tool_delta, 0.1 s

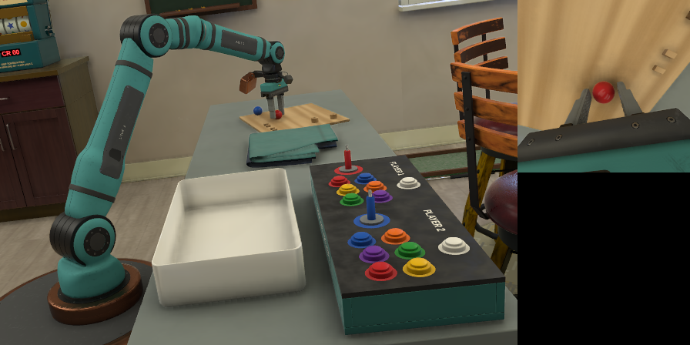R 13 468 2050, 0 100 0, -61 0 -79, 45. Base. Camera 1238, -4 32 95, 99 12 0

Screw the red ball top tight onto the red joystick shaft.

R499500501500500500494 B500500500
